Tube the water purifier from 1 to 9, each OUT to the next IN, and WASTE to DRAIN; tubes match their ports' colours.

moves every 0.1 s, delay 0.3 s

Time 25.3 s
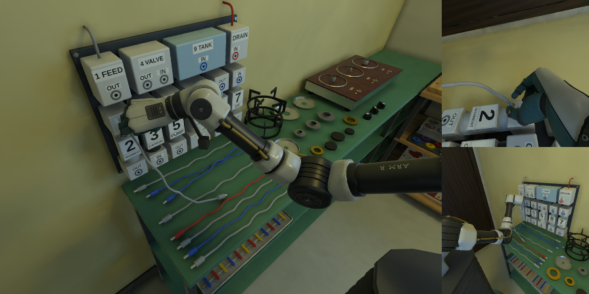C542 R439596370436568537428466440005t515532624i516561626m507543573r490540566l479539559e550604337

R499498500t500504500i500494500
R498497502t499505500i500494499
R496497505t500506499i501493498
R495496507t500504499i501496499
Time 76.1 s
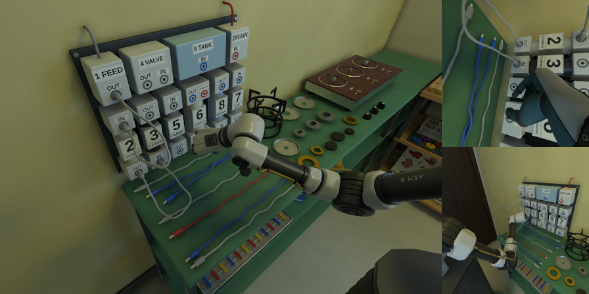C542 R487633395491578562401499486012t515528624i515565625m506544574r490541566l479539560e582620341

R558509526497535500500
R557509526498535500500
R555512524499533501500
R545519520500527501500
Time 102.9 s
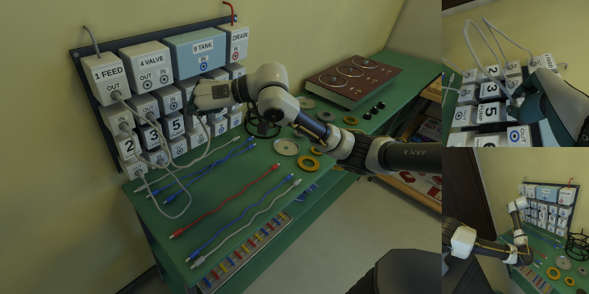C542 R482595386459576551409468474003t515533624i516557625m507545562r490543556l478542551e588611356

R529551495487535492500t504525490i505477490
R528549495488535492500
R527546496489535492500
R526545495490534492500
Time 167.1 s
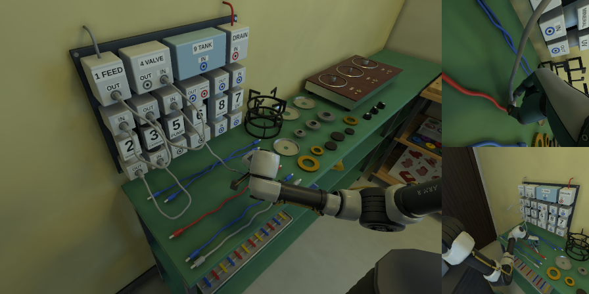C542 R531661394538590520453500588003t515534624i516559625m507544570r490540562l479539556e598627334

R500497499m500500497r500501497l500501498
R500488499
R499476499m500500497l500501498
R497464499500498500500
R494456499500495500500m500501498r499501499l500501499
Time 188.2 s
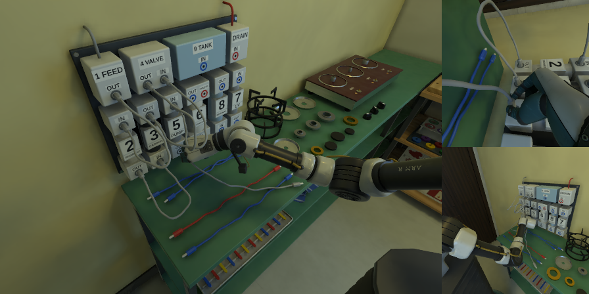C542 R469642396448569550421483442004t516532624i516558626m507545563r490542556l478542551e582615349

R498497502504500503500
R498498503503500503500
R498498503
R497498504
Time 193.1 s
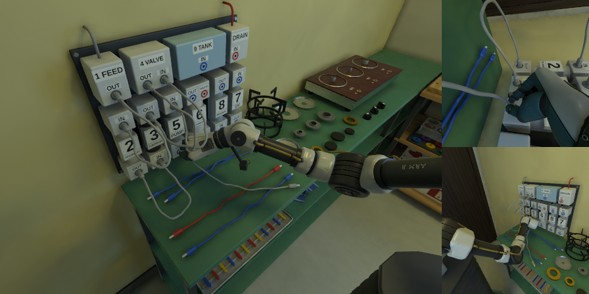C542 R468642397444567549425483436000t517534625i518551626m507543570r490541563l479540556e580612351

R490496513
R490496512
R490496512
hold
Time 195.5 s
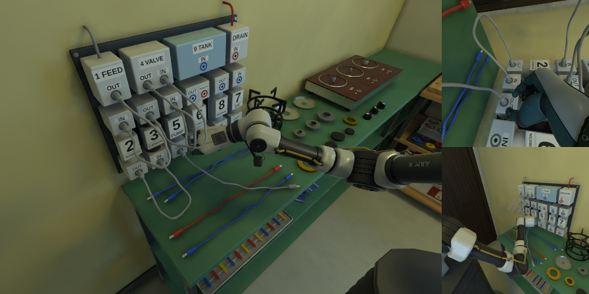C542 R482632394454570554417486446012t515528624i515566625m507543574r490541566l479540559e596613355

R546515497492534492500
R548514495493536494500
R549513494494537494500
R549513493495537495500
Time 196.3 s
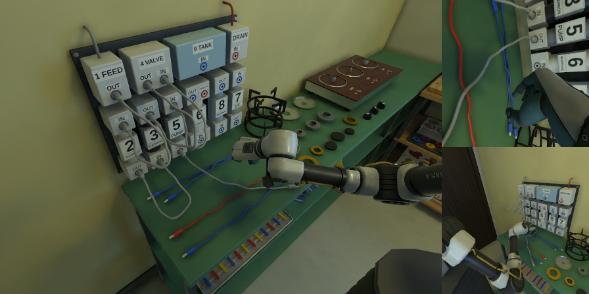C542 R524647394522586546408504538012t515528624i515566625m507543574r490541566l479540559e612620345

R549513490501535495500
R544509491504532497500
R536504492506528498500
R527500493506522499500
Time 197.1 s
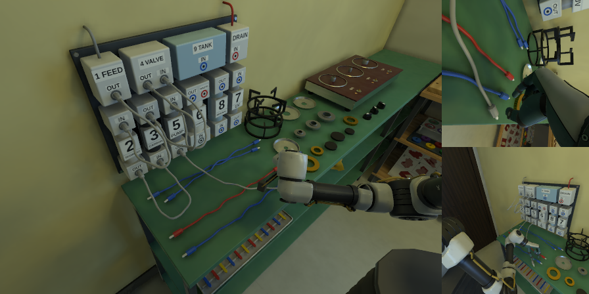C542 R560654388554583514471503596012t515528624i515566625m507543574r490541566l479540559e618623338

hold
hold
hold
R499499499
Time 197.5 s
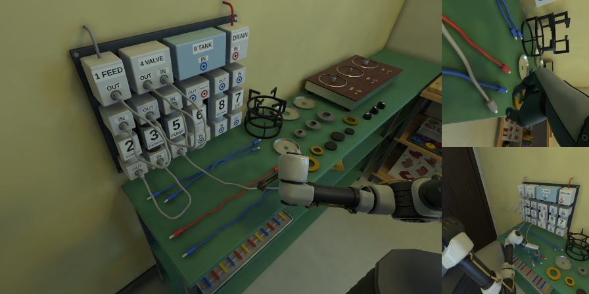C542 R562654387554583513476501597012t515528624i515566625m507543574r490541566l479540559e618623338

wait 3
R496503496502500494500
R493507493503500489500
R490509489503501485500
R490510489504501484500
R491513490504501485500
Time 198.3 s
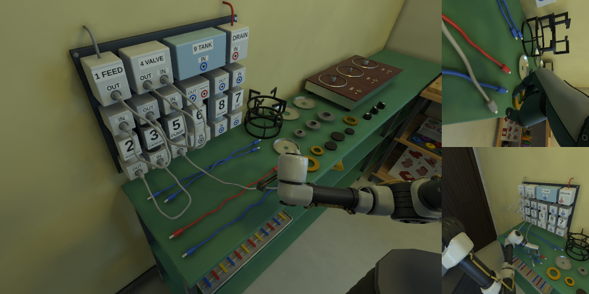C542 R561655387559580514476500597012t515528624i515566625m507543574r490541566l479540559e613627332

R494514492503500488500
R497513495502500493500
R500511498
R501507499500500500500
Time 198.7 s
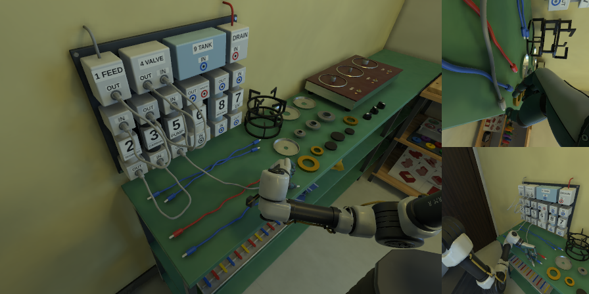C542 R558659383572567517477500597012t515528624i515566625m507543574r490541566l479540559e603630324

hold
hold
hold
Rt500504500i500495500
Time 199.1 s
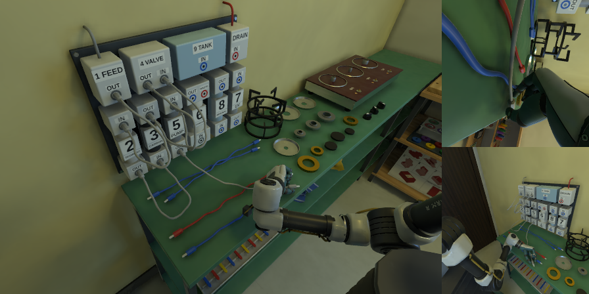C542 R558663382577562518477500597012t515528624i515566625m507543574r490541566l479540559e601631321

hold
Rt500504500i500495500
Rt500504500i501494500
Rt500504500i501494500
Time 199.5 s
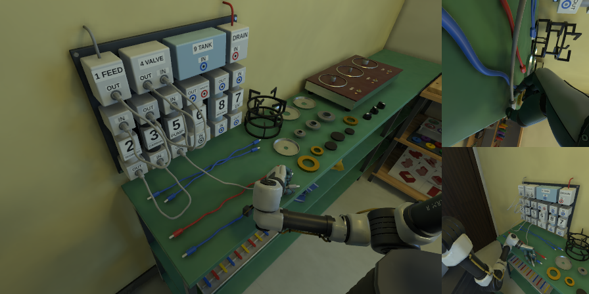C542 R558664382576562518477500597009t515529624i515564626m507543574r490541566l479540559e601631321

Rt500499500i500497500
Rt500507498i501492497
Rt501513496i502486495m500500497r500500497l500500498
Rt502517495i503483494
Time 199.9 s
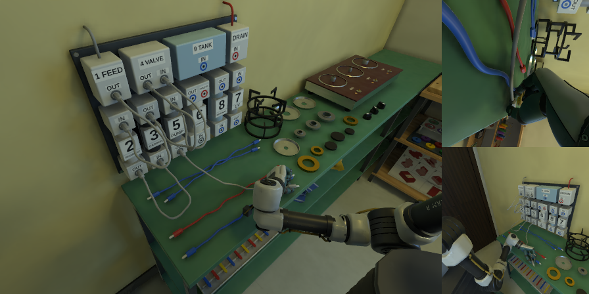C542 R558664382576562518477500597005t515532625i516560626m507543574r490541566l479540559e601631321

Rm500500497l501500497
Rm500500497r500500497
Rm500500497l501501498
Rm500500497r500500497l500500498
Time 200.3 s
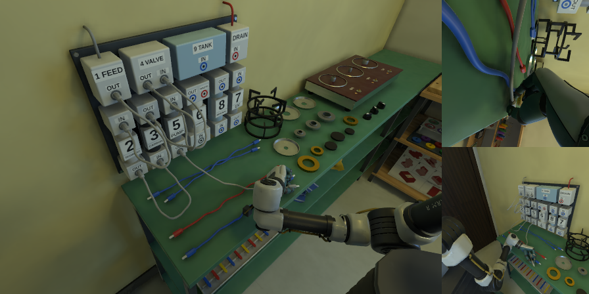C542 R558664382576562518477500597003t515533624i516558626m507544571r490541563l478540558e601631321

hold
Rm500500497r499500497l500500498
R500497499
R500487499m500500497r500501498l500501498
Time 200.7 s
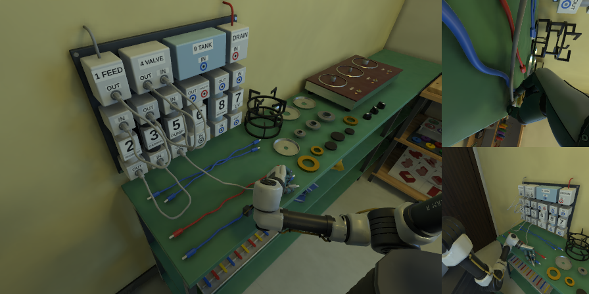C542 R558664382576562518477500597003t515533624i516558626m507544568r491541560l479540555e601631321

R499475500500499500500
R495467503498494500500m500501498r500501498l500501498
R490466506496488501500
R481476509494479502500
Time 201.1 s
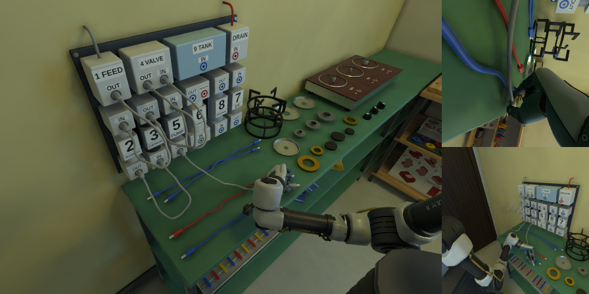C542 R558661382576562518477500597003t515533624i516558626m507544565r490541558l478541553e601631321

R474487513493471502500m500500499r500502499
R468495514493465501500
R465497513494464501500
R462498512495464501500
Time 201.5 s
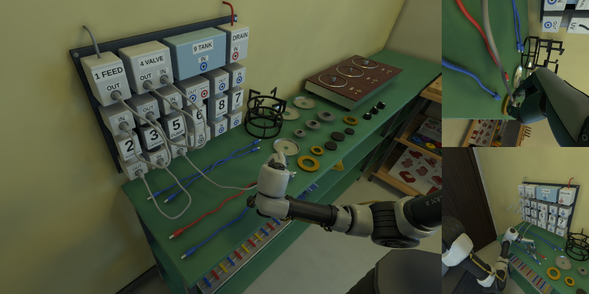C542 R550650387568565533451507587004t515533624i516558626m507545563r490542556l478541551e603630326

R460498512495463501500
R459497512496463501500
R460496512497463501500
R461496513497463501500
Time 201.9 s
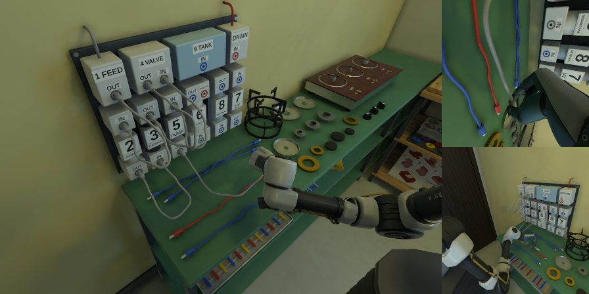C542 R534649393545569557415512551004t515533624i516558626m507545563r490543555l478541551e607627332

R462495513497463500500
R464494512498463501500
R466494509499463503500
R469493506500464505500
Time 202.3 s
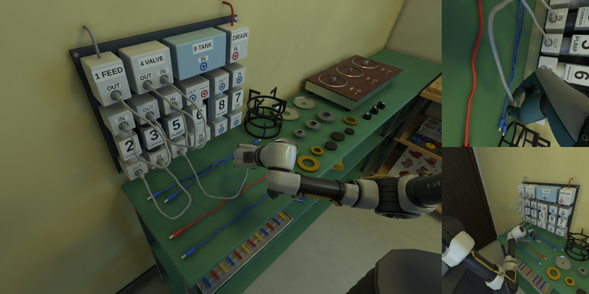C542 R519649398516571568401514509004t515533624i516558626m507545563r490543555l478541551e609623340

R471492504500466506500
R474491504501470508500
R475491507501476510500
R475491513502483510500
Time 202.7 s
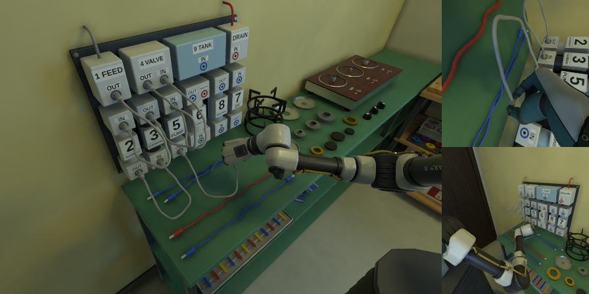C542 R504647401479572567409511460004t515533624i516558626m507545563r490543555l478541551e611614354

R475491519502489508500
R479494519501494504500
R484497516
R491498509
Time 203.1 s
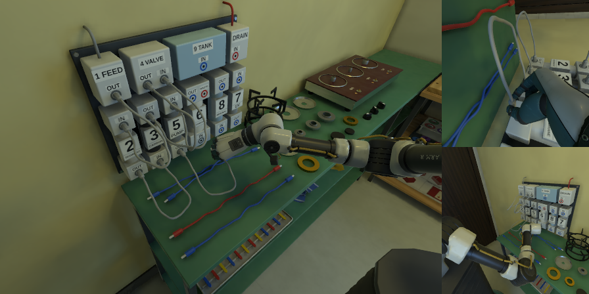C542 R493643404451566558424501435004t515533624i516558626m507545563r490543555l478541551e607608361

hold
hold
hold
hold
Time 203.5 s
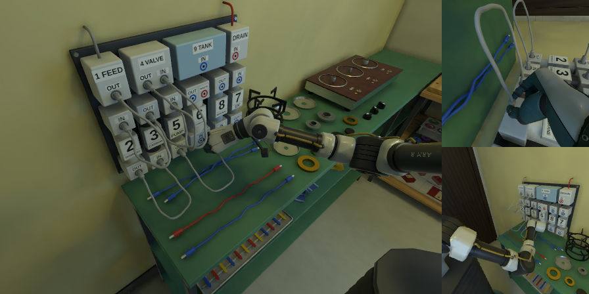C542 R487643410448565556427500432004t515533624i516558626m507545563r490543555l478541551e598607362

hold
R501498498
R502498498
hold
hold
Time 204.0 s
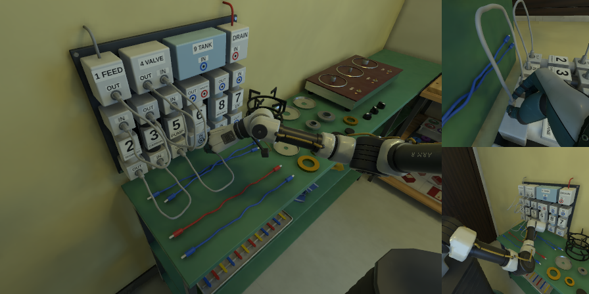C542 R487643410448565556427500432004t515533624i516558626m507545563r490543555l478541551e598607362

hold
R499498500501502501500
R497498502502503502500
R496498502502503502500
R496498503
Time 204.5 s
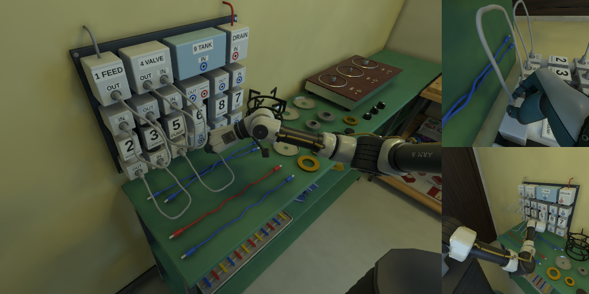C542 R487643410448565556427500432004t515533624i516558626m507545563r490543555l478541551e598607362

R496498504
R496498504
R498498502
hold
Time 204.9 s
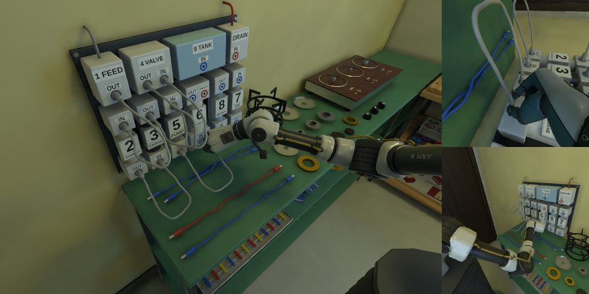C542 R486643412449562559424500435004t515533624i516558626m507545563r490543555l478541551e596608360

hold
hold
R500498499
Rt502518494i503483493
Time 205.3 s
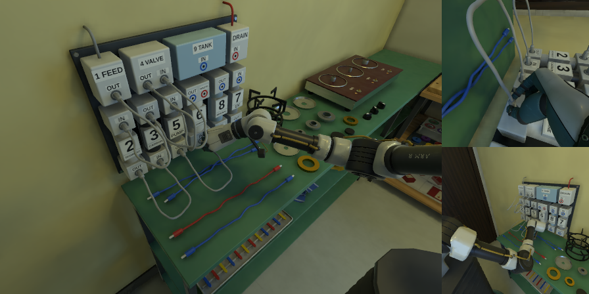C542 R485643413449562559424500435004t515533624i516558626m507545563r490543555l478541551e595608360

R498497501t504527489i505474488m500500501r499500501
R497496504t504530487i505471486
R496496505t504531487m499500500
R496497506t503530487
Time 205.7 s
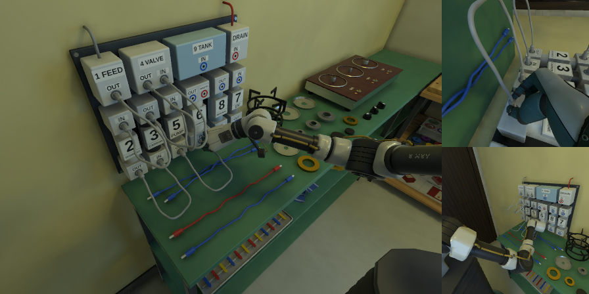C542 R485643413449562559424500435004t515533624i516558626m507545563r490543555l478541551e595608360

R496498505i505471485r500500499
hold
hold
hold
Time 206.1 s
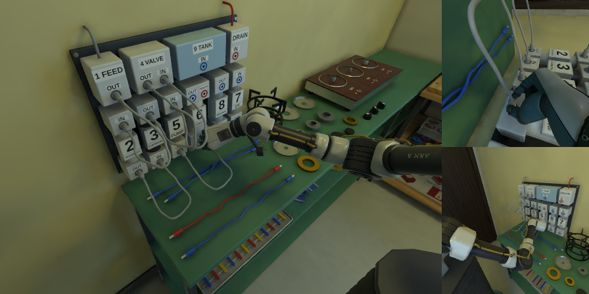C542 R484642414449563559424500435003t516534624i517558626m506545563r489543556l478541551e592608360

hold
R500498500t501517494i502483493
R501498498t500502500i500498500
R503499495t500498500i500502500
R506498493t501496500i501504500
R509498489500501500500t501495499i500507499m500500502r500499502l500499501
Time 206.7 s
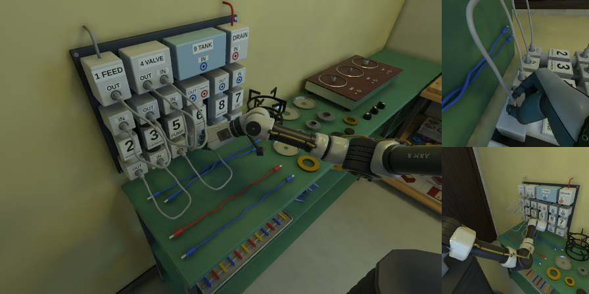C542 R484642414449563559424500435003t515533624i516558626m506545563r490543556l478541551e593608360

R510498487i499507499r500498504l500499503
R507499490t500499500i499504500m500499507r501497505
Rt499500500i499501500m500499504r500499506l501499506
Rm500498505l501500504
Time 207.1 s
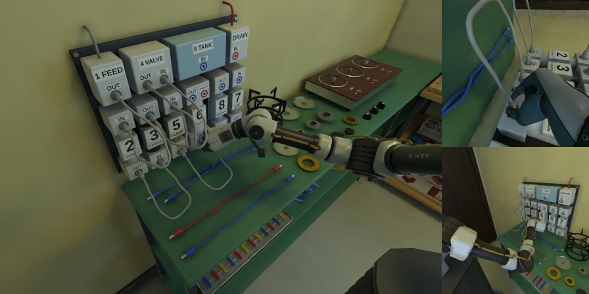C542 R486642412449562559424500435011t516528624i516563625m506545564r490542557l478541551e598608361

Rt499501500m500499504r500500504
Rl500500502
Rt500504500i500496500m500501504r500500502l500499502
R501499498
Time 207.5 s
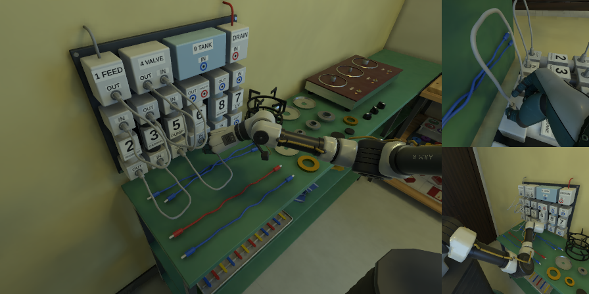C542 R487643410449562560424500435012t515528624i515566625m506543570r490541563l478540557e599608360

Rt500504500i500496500r500500501
R500499498t500503500i500495500
R499499499t500503500
Rt500503500i500495500
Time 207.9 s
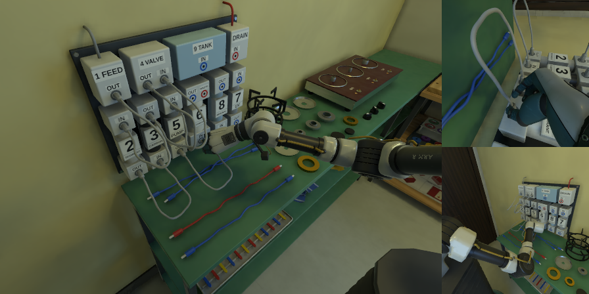C542 R487643410449562560424500435007t515531624i516563625m506543574r490541566l478539559e599609360

R499498501t500503500i501495500
R498497503t500503500i501495500
R496496505t500504500i501495500
R496495505t499504500i500495500
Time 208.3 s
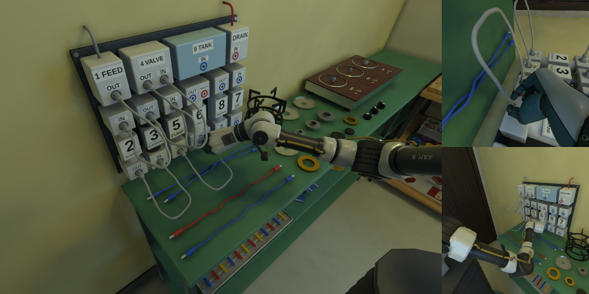C542 R487643410449562560424500435001t515534624i516558626m506543574r490540566l478539559e599609360

R495495507t499501500i500498500
R493494510t499508498i501490497m500500499r500500499
R492495511t499509497m500500498r500500498l501500499
R493497511m500500497
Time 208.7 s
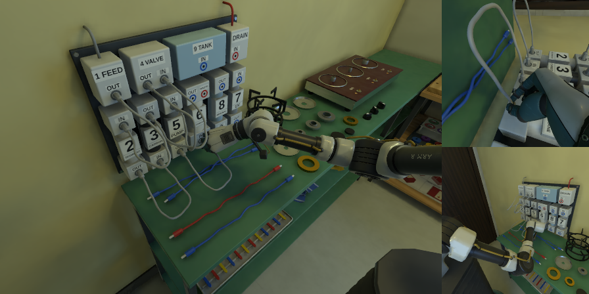C542 R486642412449563559424500435000t517536625i516555626m506543574r490540566l478539559e596608361

R494497510t498510497r500500498l500501498
R495496510i502489496
hold
hold
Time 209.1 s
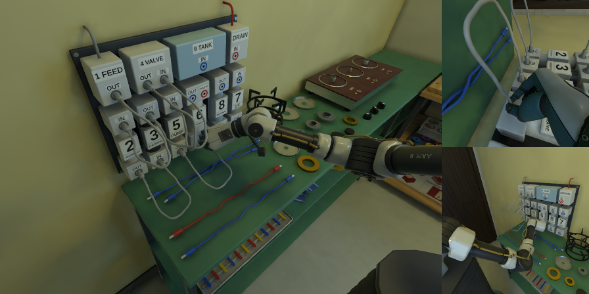C542 R485642413449563558424499435000t518535625i516555627m506543573r490540565l479539558e594608361

hold
R498498505
R500499502t496505498i500493498
R502499498t496498499i499503499m500500502r500500502l500500501
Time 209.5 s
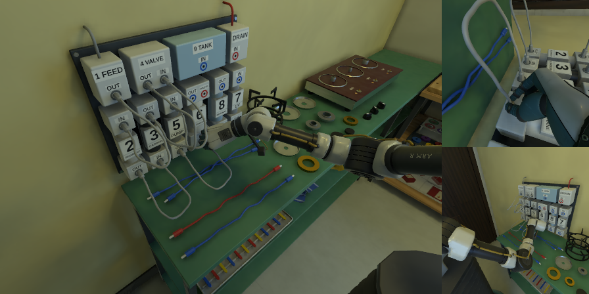C542 R485642413449564558424499435000t519536625i517556627m506543571r490540563l478540557e593607361

R504499495t497493500i499509499m500500503l501499502
R504498494t498492500i499509499r500500502l501499502
R504496493i499508499
R505489492i499503500l500500501
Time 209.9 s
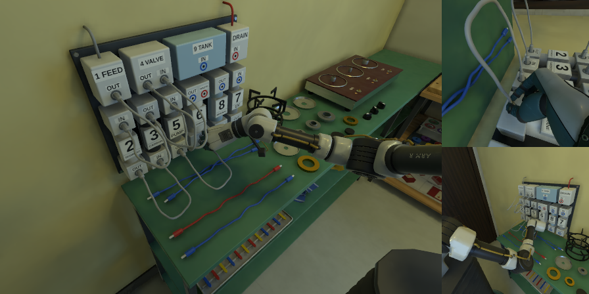C542 R485642413449563559424500435002t516534624i516559626m506543573r490540565l478540558e596608361

R506482491
R507478490
R508478490500501500500
R511478494499503499500
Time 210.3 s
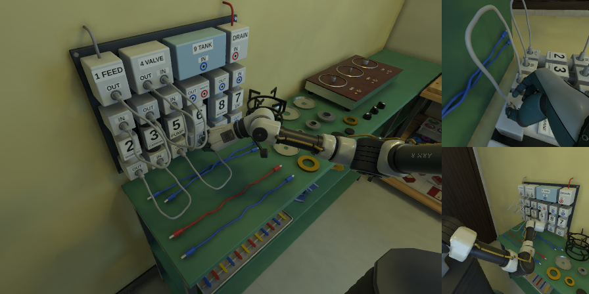C542 R487639410449562560424500435012t515528624i515566625m506543574r490540566l479539560e600607362

R514480498497507498500
R516487507495514496500
R518496516494520495500
R520505524493526496500
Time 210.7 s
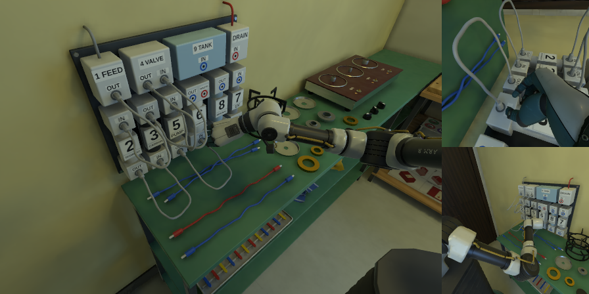C542 R492631408453564561421500439012t515528624i515566626m506543574r490540566l479539560e606602366

R523510528492530496500
R526512528492532497500
R528512527493534498500
R530511526495535499500
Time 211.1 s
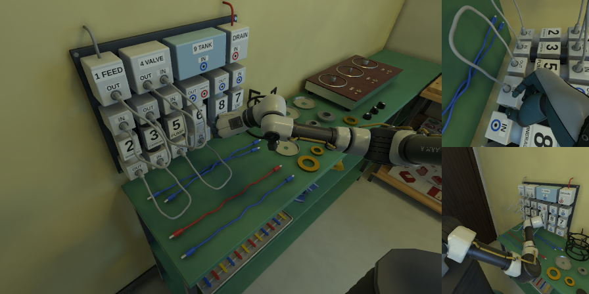C542 R501632418479573565405500468012t515528624i515566626m506543574r490540566l479539560e607603365

R530509524496534500500
R531508523496534500500
R532507522496535501500
R531507520497535502500
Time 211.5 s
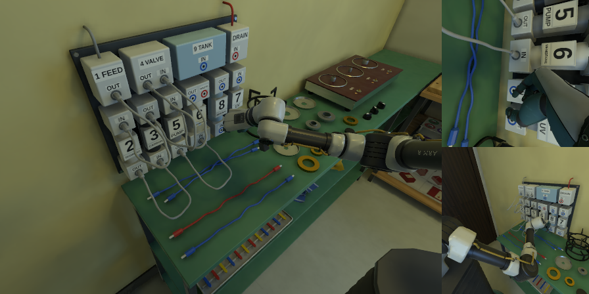C542 R513638429510579561401501515012t515528624i515566626m506543574r490540566l479539560e604606363

R530509518498532502500
R525517514499527502500
R520525509500521502500
R513529504500512501500
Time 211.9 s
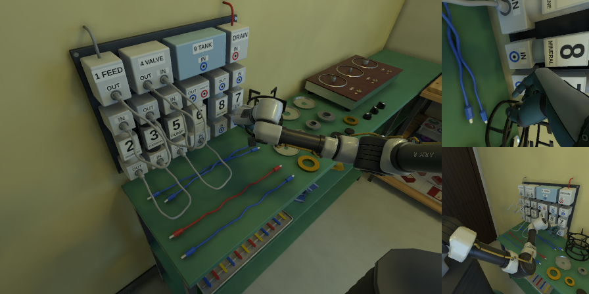C542 R527642438534582546419501559012t515528624i515566626m506543574r490540566l479539560e599607362

R506525501
R501515499
hold
R500498499
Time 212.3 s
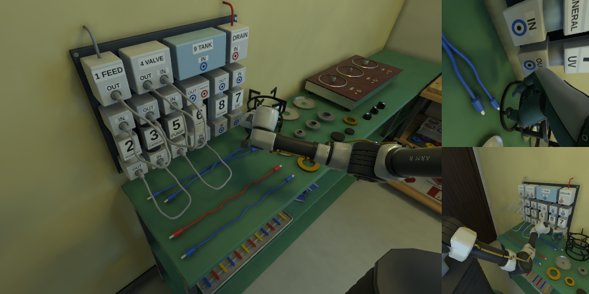C542 R533651440541583538432500573012t515528624i515566626m506543574r490540566l479539560e596610359

hold
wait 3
R498498498 B499499500
R495498497 B497498499
R492498495 B494496498
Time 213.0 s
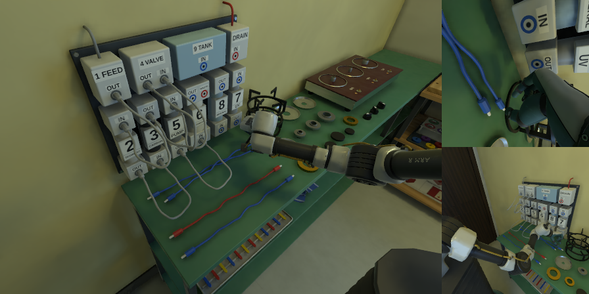C542 R533654440541583538432500573012t515528624i515566626m506543574r490540566l479539560e595611357

R489498494 B492494497
R486498493 B491493497
R484498493 B490492497
R481498491500499500500 B488492496
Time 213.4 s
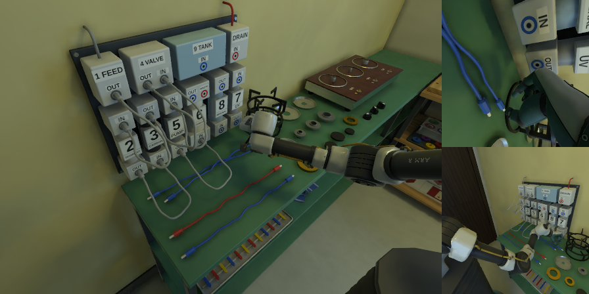C542 R532654440541583538432500573012t515528624i515566626m506543574r490540566l479539560e594611357

R481497491 B488492496
R482498490 B488491496
R481498491501499500500 B489491496
R483498492 B490492497
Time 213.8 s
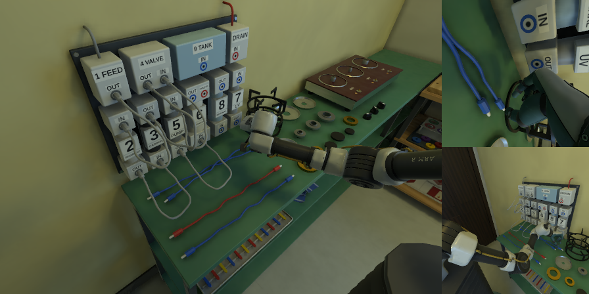C542 R533655441541583538432500574012t515528624i515566626m506543574r490540566l479539560e593613356

R485498493500499500500 B491494497
R488498494 B492495498
R491498495 B495496498
R496498496 B497498499
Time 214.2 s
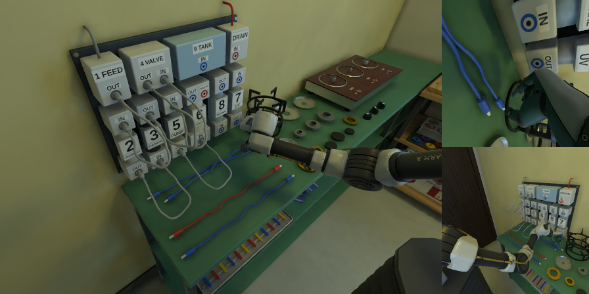C542 R533654441541583538432500574012t515528624i515566626m506543574r490540566l479539560e593613356

R498498498
hold
hold
hold
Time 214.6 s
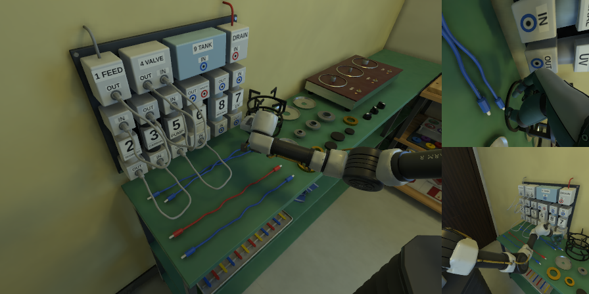C542 R533654441542583538432500574012t515528624i515566626m506543574r490540566l479539560e592613355

hold
hold
hold
hold
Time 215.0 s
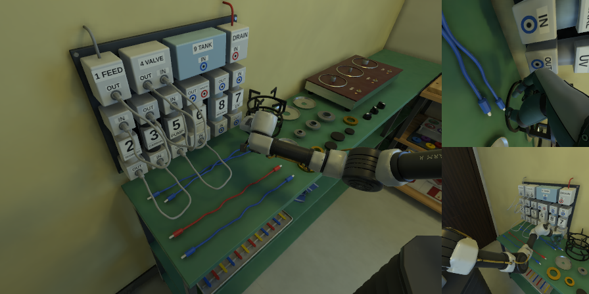C542 R532654440542583538432500574012t515528624i515566626m506543574r490540566l479539560e592613355

R500501498504500496500
R500505498508499491500
R499508498511499488500
R500509498512499487500
R500511498510499489500
